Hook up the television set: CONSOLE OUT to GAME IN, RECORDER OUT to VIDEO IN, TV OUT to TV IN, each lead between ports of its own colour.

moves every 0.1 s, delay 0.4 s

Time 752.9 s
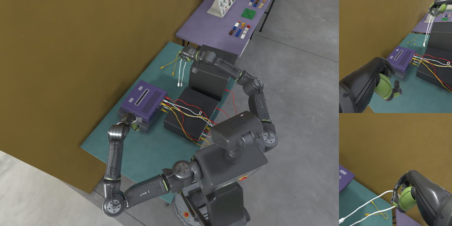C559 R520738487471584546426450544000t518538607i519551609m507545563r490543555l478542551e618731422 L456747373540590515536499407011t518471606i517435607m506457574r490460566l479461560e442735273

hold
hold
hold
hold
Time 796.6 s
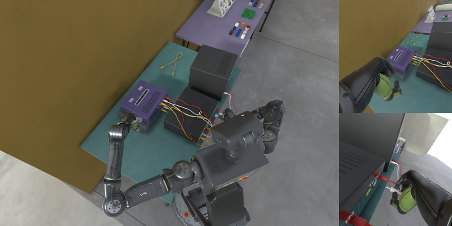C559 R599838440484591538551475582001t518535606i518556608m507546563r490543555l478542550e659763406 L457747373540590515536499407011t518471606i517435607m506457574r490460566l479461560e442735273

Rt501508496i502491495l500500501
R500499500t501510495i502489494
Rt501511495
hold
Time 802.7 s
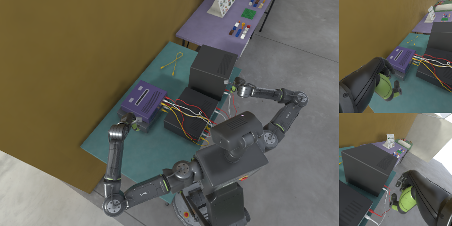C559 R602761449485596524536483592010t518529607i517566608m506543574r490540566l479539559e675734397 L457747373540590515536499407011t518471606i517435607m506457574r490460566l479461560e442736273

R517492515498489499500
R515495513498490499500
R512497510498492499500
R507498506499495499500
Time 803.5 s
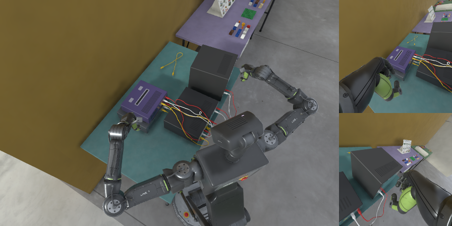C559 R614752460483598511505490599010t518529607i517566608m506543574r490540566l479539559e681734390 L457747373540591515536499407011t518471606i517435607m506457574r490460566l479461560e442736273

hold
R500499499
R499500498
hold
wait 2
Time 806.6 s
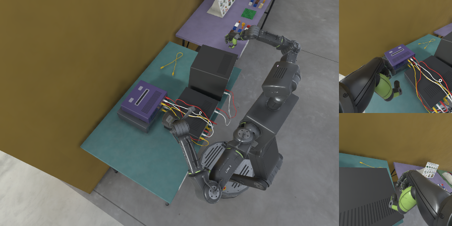C559 R602752534480598501455489589010t518529607i517566608m506543574r490540566l479539559e695734501 L508747380527590533577500437011t518471606i517435607m506457574r490460566l479461560e541736284

B516437549
B515438548
B514440547
B514443545
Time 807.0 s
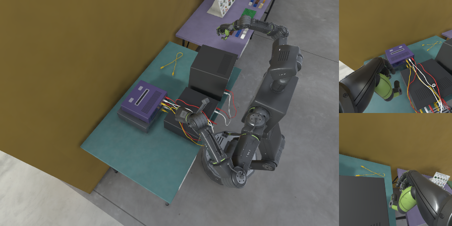C559 R591752555480598498441489580010t518529607i517566608m506543574r490540566l479539559e688734538 L523747388522591537586500450011t518471606i517435607m506457574r490460566l479461560e571736299

B513445543
B512448540
B511452537
B510456534
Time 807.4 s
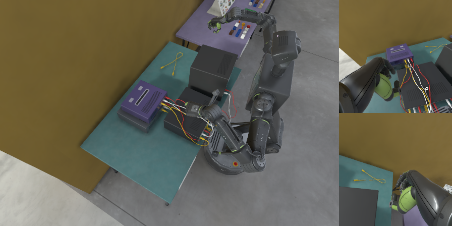C559 R578752572480598495430489571010t518529607i517566608m506543574r490540566l479539559e676734569 L535747397516591539593500463011t518471606i517435607m506457574r490460566l479461560e595736316

B509460531
B508464528
B507468525
B506473521
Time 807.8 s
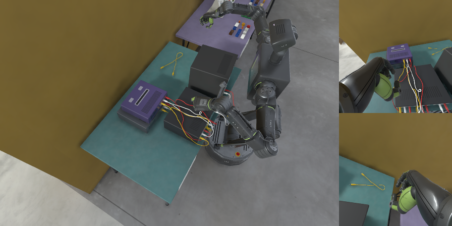C559 R564753586481598492421490561010t518529607i517566608m506543574r490540566l479539559e660734600 L545747407511591541597499476011t518471606i517435607m506457574r490460566l479461560e618736336

B505478517
B504483513
B502488509
B501492506
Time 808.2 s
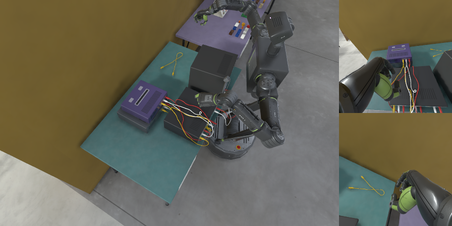C559 R555752593482598491417489555010t518529607i517566608m506543574r490540566l479539559e649734614 L550747413508591542599499483011t518471606i517435607m506457574r490460566l479461560e628736348

hold
hold
hold
hold
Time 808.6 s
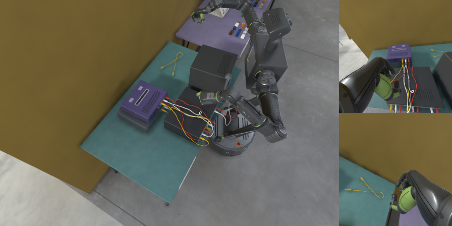C559 R551752595482598490415490552010t518529607i517566608m506543574r490540566l479539559e645734620 L551747415506591542599499486011t518471606i517435608m506457574r490460566l479461560e632736354

hold
hold
R499500507500497499500
R497501513500493498500
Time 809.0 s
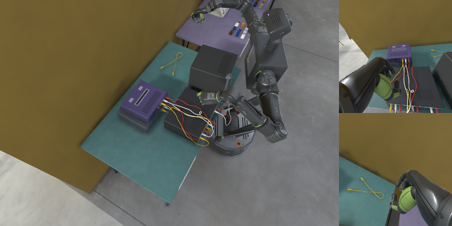C559 R551752595482598491415489552010t518529607i517566608m506543574r490540566l479539559e645734620 L552747415506590542599499486011t518471606i517435607m506457574r490460566l479461560e632736354

R495502518500490498500
R494505522501489498500
R493508524501488497500
R493512523501488497500
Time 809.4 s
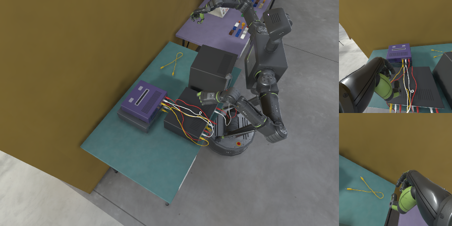C559 R550753598484598490413491548010t518529607i517566608m506543574r490540566l479539559e645735620 L551747415506590542599499486011t518471606i517435607m506457574r490460566l479461560e632736354

R493517522501488497500
R493522521501488497500
R493529520502488498500
R494537519502488498500
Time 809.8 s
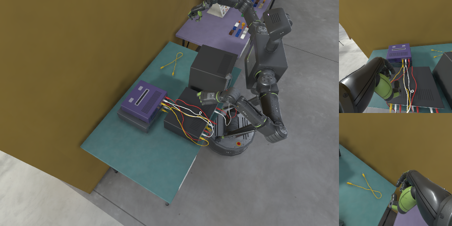C559 R547756606490599488406494533010t518529607i517566608m506543574r490540566l479539559e646735620 L552747415506591542599499486011t518471606i517435607m506457574r490460566l479461560e632736354

R495545516501489498500
R496549513501491498500
R497551510502493499500
R497552507501494499500e493510498
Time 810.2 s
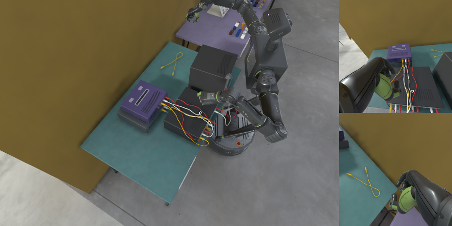C559 R544770617497599489401498513010t518529607i517566608m506543574r490540566l479539559e643738620 L551747415506591542599499486011t518471606i517435607m506457574r490460566l479461560e632736354

R496552505501494499500e490510497
R495552504501495500500e487513496
R494552502501495500500e485517494
R493551502501496499500e481518492
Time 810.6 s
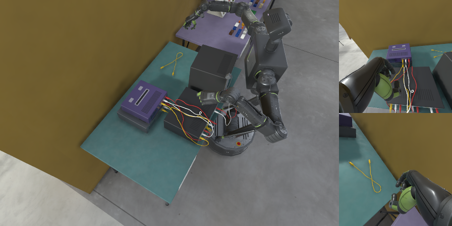C559 R542793622501600491400501501010t518529607i517566608m506543574r490540566l479539559e640743619 L551747415506591542599499486011t518471606i517435607m506457574r490460566l479461560e632735354

R492552500501496499500e477521490
R491551499501497500500
R491547498501497500500
R491542497
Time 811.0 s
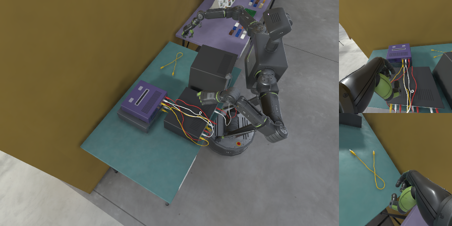C559 R539816623503600492400503493010t518529607i517566608m506543574r490540566l479539559e632750616 L551747415506591542599499486011t518471606i517435607m506457574r490460566l479461560e632735354

R493534497501499500500
R495525498
R497513499500499501500
R500503499
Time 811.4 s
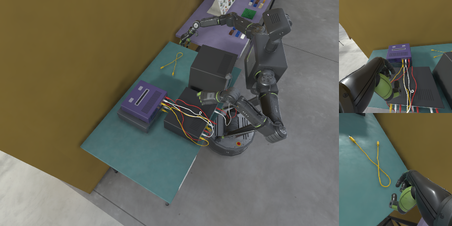C559 R534838623505600493401504489010t518529607i517566608m506543574r490540566l479539559e622761610 L551747415506591542599499486011t518471606i517435607m506457574r490460566l479461560e632736354

hold
hold
hold
hold
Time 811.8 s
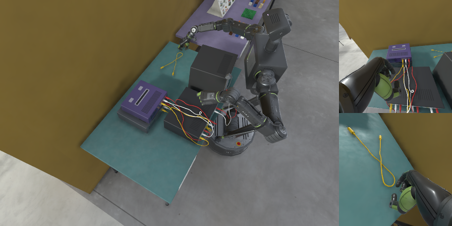C559 R532845622504600493401503488010t518529607i517566608m506543574r490540566l479539559e618766606 L551747415506591542599499486011t518471606i517435607m506457574r490460566l479461560e632736354

hold
hold
R500498499
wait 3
R499500495
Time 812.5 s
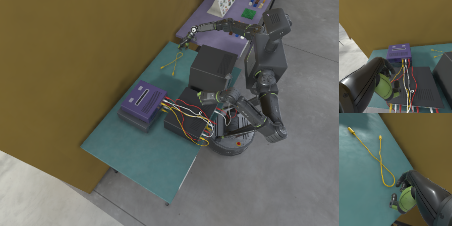C559 R532845622504600493401503488010t518529607i517566608m506543574r490540566l479539559e618766606 L551747415506591542599499486011t518471606i517435607m506457574r490460566l479461560e632736354

R497502490
R496504486501500500500
R495505485
R497508490
R499510496
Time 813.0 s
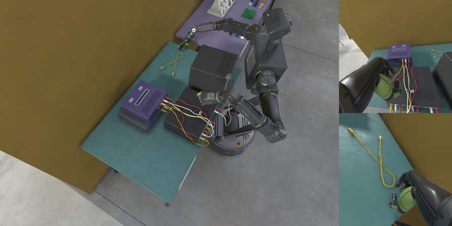C559 R532845621504600493401503488010t518529607i517566608m506543574r490540566l479539559e618767606 L551747415506591542599499486011t518471606i517435607m506457574r490460566l479461560e632736354

R501509499
R501508499
R501506500
R501503500
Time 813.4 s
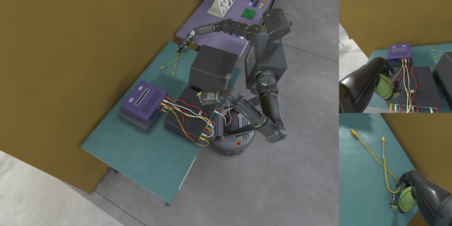C559 R530848616504600494401504488010t518529607i517566608m506543574r490540566l479539559e616768604 L551747415506590542599499486011t518471606i517435607m506457574r490460566l479461560e632736354

R502502500
hold
Ri500500501
hold
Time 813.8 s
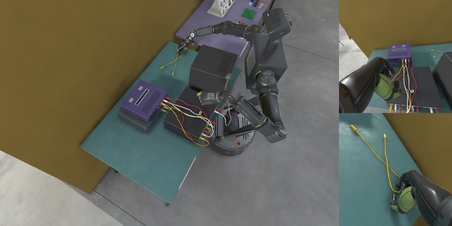C559 R529851616504600494401503488010t518529607i518565607m506543574r490540566l479539559e615770603 L551747415506591542599499486011t518471606i517435607m506457574r490460566l479461560e632736354

Rt500505500i500496501
hold
Ri501496501
Ri501495500
hold
Rt500501500i500496501
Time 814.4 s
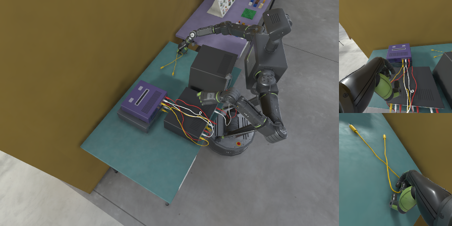C559 R529851615503600494401503488006t518532607i518563607m506543574r490540566l479539559e615771602 L551747415506590542599499486011t518471606i517435607m506457574r490460566l479461560e632736354

Rt500502500i500496501
Rt500503500i500496501
Ri500496500
Rt500503500i500496500
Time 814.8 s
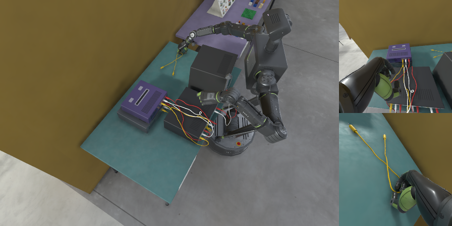C559 R529852615504600494401503488001t518534607i519558607m506543574r490540566l479539559e615771602 L551747415506590542599499486011t518471606i517435607m506457574r490460566l479461560e632736354

Rt500503500i501496500
Rt500504500i501496500
Rt500504500
Rt500504498i500497498
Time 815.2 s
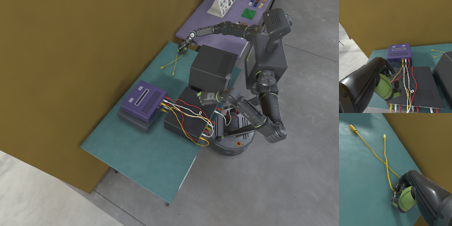C559 R529852615504600494401503488000t518537607i519553607m506543574r490540566l479539559e615771602 L551747415506590542599499486011t518471606i517435608m506457574r490460566l479461560e632736354

Rt501511493i501490493m500500497r500500498l500500498
Rt502517488i503484488r500500497
Rt502519487i503483488m500500497r500500497l500500497
Rm500500497r500500497
Rm500500497r500500497l501501498
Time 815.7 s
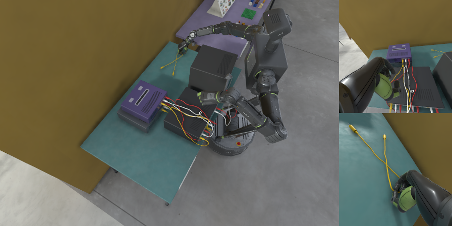C559 R529851615504600494401503488000t518538607i519552608m506543574r490540566l479539559e615770602 L551747415506590542599499486011t518471606i517435607m506457574r490460566l479461560e632736354

Rm500500497r500500497l501501498
Rm500500497r500500497l500501498
Rm500500497l500500498
Rm500500497r500501498l500500498
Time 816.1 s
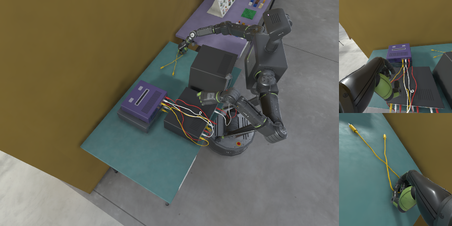C559 R529852615504600494401503488000t518539607i520551607m506544569r490540561l479540556e615770602 L551747415506590542599499486011t518471606i517435607m506457574r490460566l479461560e632736354

Rm500500497l500501498
R501501500m500501498r499501498
R501495499r499501499l500501499
R500487497m500501499e503488507
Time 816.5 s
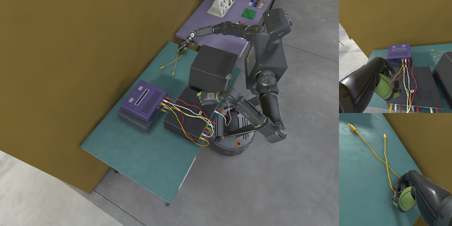C559 R529852615504600494401503488000t518539607i520551607m506544565r491540558l479540553e615770602 L551747415506590542599499486011t518471606i517435607m506457574r490460566l479461560e632736354

R498479496500500502500r500502499l500500499e505484510
R497473493500499503500t503520486i504483487
R496466490499498503500
R494460487499498504500
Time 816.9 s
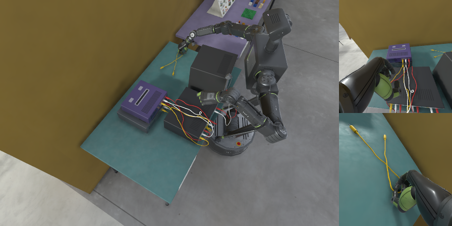C559 R529849615504600494401504488000t518539607i519551608m506545563r490541557l478542552e616768604 L551747415506590542599499486011t518471606i517435608m506457574r490460566l479461560e632736354

R493458486499498504500
R492458485500498504500
R491458485500498505500e504479507
R492458484500497506500e503481506
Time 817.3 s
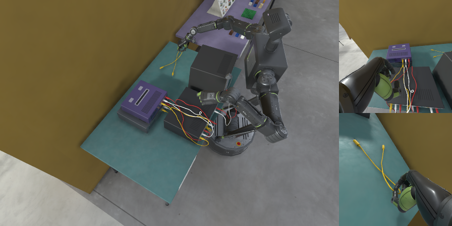C559 R527835611499600494401498486000t518539607i519551608m506545563r490543556l478542551e620760609 L552747415506591542599499486011t518471606i517435607m506457574r490460566l479461560e632735354

R492458483501497506500
R491458483502497506500
R491459483502497506500
R491459482502497506500
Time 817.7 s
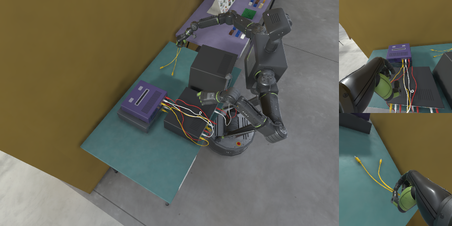C559 R522817604492599494402491482000t518539607i519551608m506545563r490543556l478542551e622752612 L551747415506590542599499486011t518471606i517435607m506457574r490460566l479461560e632736354

R491460482502497506500
R491459481502497506500
R490459480502497507500
R490461480502497507500e494486498
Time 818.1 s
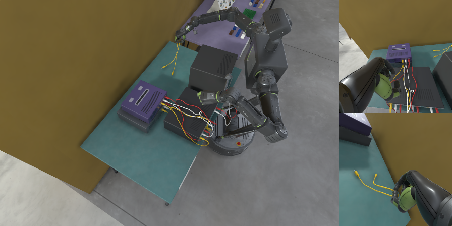C559 R518801598484599496404484478000t518539607i519551608m506545563r490543556l478542551e623747613 L551747415506591542599499486011t518471606i517435607m506457574r490460566l479461560e632736354

R490462479502498506500e492486496
R490462478502498506500
R489464477502497506500
R489465475502497506500
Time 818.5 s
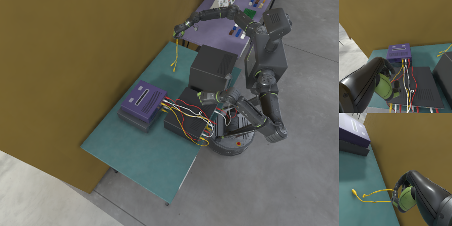C559 R513782588473596499407474473000t518539607i519551608m506545563r490543556l478542551e621741613 L551747415506591542599499486011t518471606i517435608m506457574r490460566l479461560e632736354

R488465473502498507500
R488467471501498506500
R487470470501497505500
R487472469501497505500e482487486
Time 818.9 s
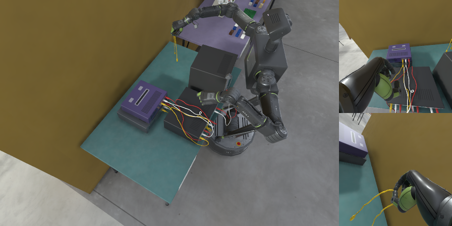C559 R508768579466594501411468469000t518539607i519551608m506545563r490543556l478542551e618738611 L551747415506591542599499486011t518471606i517435608m506457574r490460566l479461560e632736354

R486473467500498506500
R486475466500498505500
R486477465500497505500
R487478464500497505500
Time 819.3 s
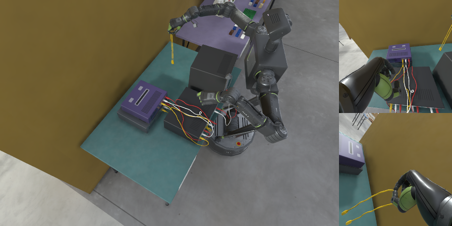C559 R500753565457590501415461464000t518539607i519551608m506545563r490543556l478542551e609732605 L551747415506591542599499486011t518471606i517435607m506457574r490460566l479461560e632736354

R487480464501498504500
R486481463501498504500
R488483465500497504500e482490476
R489486468500497504500
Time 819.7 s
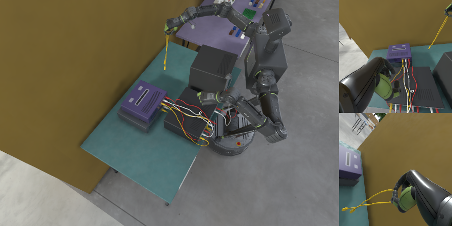C559 R493743549451587500420455461000t518539607i519551608m506545563r490543556l478542551e600729597 L551747415506590542599499486011t518471606i517435607m506457574r490460566l479461560e632736354

R491489474500498503500
R494493481500499502500
R498495490
hold
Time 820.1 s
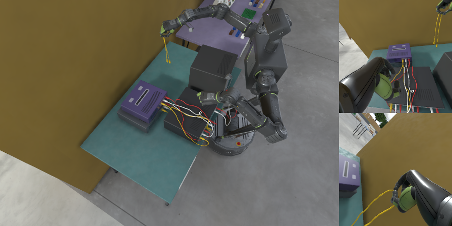C559 R487736533447585499424451457000t518539607i519551608m506545563r490543556l478542551e592725587 L551747415506590542599499486011t518471606i517435607m506457574r490460566l479461560e632735354

hold
hold
R501499501
hold
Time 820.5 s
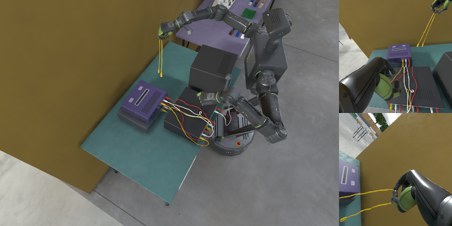C559 R485734527445584498425450456000t518539607i519551608m506545563r490543556l478542551e589724582 L551748415506590542599499486011t518471606i517435608m506457574r490460566l479461560e632735354

hold
hold
hold
hold
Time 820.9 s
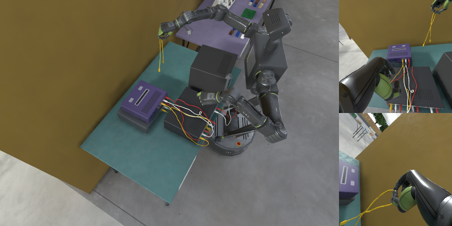C559 R484734528445584498425450457000t518539607i519551608m506545563r490543556l478542551e589724582 L551747415506590542599499486011t518471606i517435607m506457574r490460566l479461560e632735354

hold
hold
hold
hold
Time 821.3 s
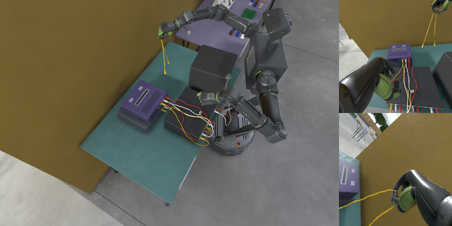C559 R484734527445584498425450457000t518539607i519551608m506545563r490543556l478542551e589724582 L551747415506590542599499486011t518471606i517435607m506457574r490460566l479461560e632735354

hold
hold
hold
hold
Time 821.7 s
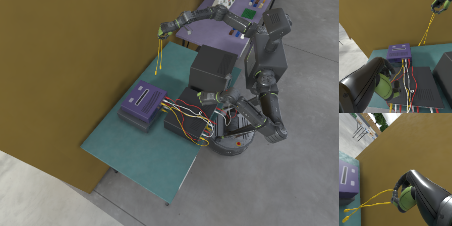C559 R484734528445584498425450457000t518539607i519551608m506545563r490543556l478542551e589724582 L551747415506590542599499486011t518471606i517435607m506457574r490460566l479461560e632735354

hold
hold
hold
hold
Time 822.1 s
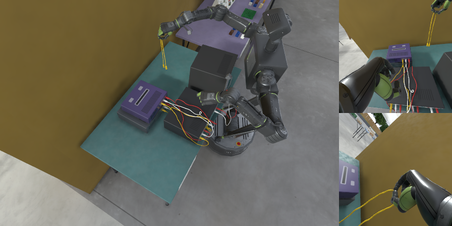C559 R484734528445584498425450457000t518539607i519551608m506545563r490543556l478542551e589724582 L551747415506590542599499486011t518471606i517435607m506457574r490460566l479461560e632735354

hold
hold
hold
B500503498
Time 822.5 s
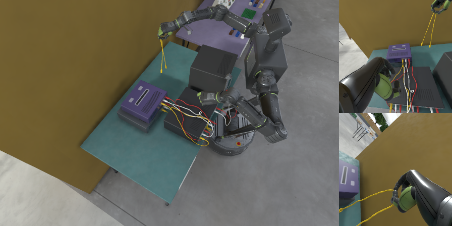C559 R484734528445584498425450457000t518539607i519551608m506545563r490543556l478542551e589724582 L551747415506590542599499486011t518471606i517435607m506457574r490460566l479461560e632735354

B499507495
B498511491
B497516488
B496520485
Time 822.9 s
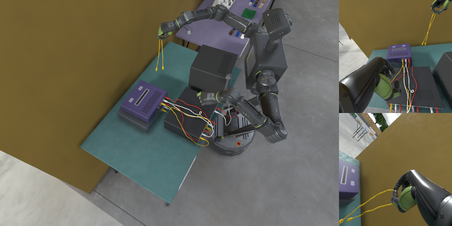C559 R484734528445584498425450457000t518539607i519551608m506545563r490543556l478542551e589724582 L551747415506590542599499486011t518471606i517435607m506457574r490460566l479461560e632735354

B495524482
B495529479
B495533476
B494536473
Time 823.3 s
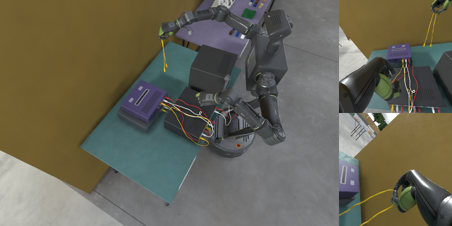C559 R486734527445584500423450459000t518539607i519551608m506545563r490543556l478542551e593724578 L549747412508591542598499483011t518471606i517435607m506457574r490460566l479461560e628735348

B493540470
B493543468
B493547465
B492550463
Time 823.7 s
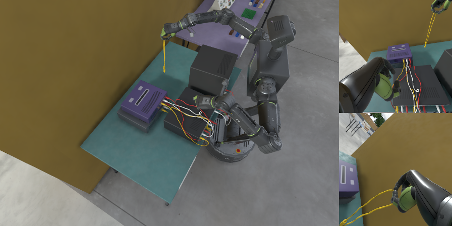C559 R490734525445584504421450465000t518539607i519551608m506545563r490543556l478542551e600724568 L544747406511591541597499476011t518471606i517435607m506457574r490460566l479461560e618735336

B492552461
B492554460
B491558457
B491559456
